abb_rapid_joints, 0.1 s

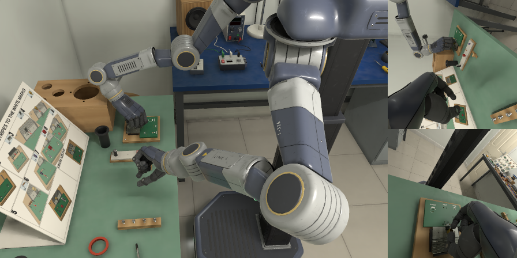R joints -2 45 0 29 19 -105 -149, 467 -148 29, 0 0 -100, -87 49 0, 1, tips 18 33 106, 19 55 108, 7 43 72, -10 40 65, -22 39 59. L joints 76 76 -138 114 -27 -16 32, 417 194 151, 67 13 -73, -18 98 1, 4, tips 15 -33 125, 16 -60 125, 6 -44 74, -10 -40 66, -21 -39 59. Torso joints 710. Base. Camera 309 741 855, -5 -72 -69, -100 6 1
T_ROB_R: MoveAbsJ [-2.0,44.9,-0.3,28.6,19.2,-105.0,-149.0], vmax, fine, tool0;
T_ROB_R: g_MoveTo 1.1;
T_ROB_R: Set_thumb [17.7,33.1,106.3];
T_ROB_R: Set_index [18.6,55.1,108.2];
T_ROB_R: Set_middle [6.6,43.2,72.5];
T_ROB_R: Set_ring [-9.8,40.2,64.7];
T_ROB_R: Set_little [-21.6,39.4,58.5];
T_ROB_L: MoveAbsJ [76.4,76.0,-138.1,113.9,-27.0,-15.7,31.5], vmax, fine, tool0;
T_ROB_L: g_MoveTo 4.5;
T_ROB_L: Set_thumb [14.6,-32.6,124.8];
T_ROB_L: Set_index [15.6,-60.4,125.5];
T_ROB_L: Set_middle [6.1,-43.8,74.2];
T_ROB_L: Set_ring [-9.9,-40.1,65.9];
T_ROB_L: Set_little [-21.4,-39.0,59.4];
Set_torso [710.4];
Set_base [0.0,0.0,0.0];

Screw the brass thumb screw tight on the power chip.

T_ROB_R: MoveAbsJ [-1.2,42.6,2.3,32.3,20.6,-104.3,-142.9], vmax, fine, tool0;
T_ROB_R: g_MoveTo 0.0;
T_ROB_R: Set_thumb [17.7,39.2,103.3];
T_ROB_R: Set_index [20.0,48.7,104.3];
T_ROB_R: Set_middle [6.6,43.2,69.5];
T_ROB_R: Set_ring [-9.9,40.2,61.7];
T_ROB_R: Set_little [-20.5,40.3,55.6];
T_ROB_L: MoveAbsJ [76.4,76.1,-138.2,113.9,-27.0,-15.8,31.5], vmax, fine, tool0;
T_ROB_L: g_MoveTo 4.3;
T_ROB_L: Set_thumb [14.6,-32.1,124.2];
T_ROB_L: Set_index [15.1,-60.7,125.7];
T_ROB_L: Set_middle [6.1,-43.6,73.4];
T_ROB_L: Set_ring [-10.0,-40.2,65.7];
T_ROB_L: Set_little [-21.0,-38.9,58.8];
